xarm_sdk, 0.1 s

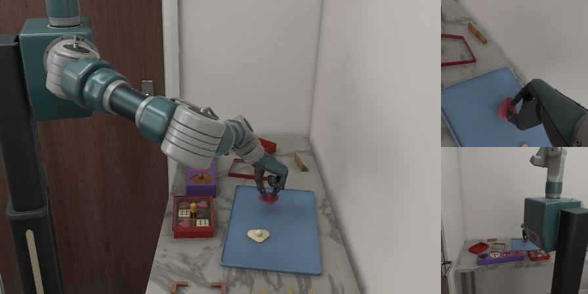R 538 -170 64, 1 -2 -100, 100 2 1, 5, tips 15 32 124, 16 59 125, 7 44 66, -10 41 59, -21 41 53. Base. Camera 97 -1210 716, 25 87 -42, 96 -27 1
arm.set_servo_cartesian([538.3, -169.8, 63.6, 179.6, 1.0, 90.9])
arm.set_gripper_position(43)
arm.move_thumb(15.3, 31.7, 124.0)
arm.move_index(15.7, 59.3, 125.2)
arm.move_middle(6.7, 43.7, 65.9)
arm.move_ring(-9.6, 41.3, 58.7)
arm.move_little(-21.5, 40.8, 53.2)
base.move(0.0, 0.0, 0.0)

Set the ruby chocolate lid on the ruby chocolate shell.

arm.set_servo_cartesian([527.8, -151.3, 83.0, 179.7, 0.9, 81.9])
arm.set_gripper_position(0)
arm.move_thumb(15.6, 37.4, 122.4)
arm.move_index(16.6, 52.8, 123.4)
arm.move_middle(6.6, 43.7, 65.7)
arm.move_ring(-9.7, 40.8, 58.9)
arm.move_little(-20.8, 40.0, 53.8)
base.move(0.0, -0.1, 0.0)
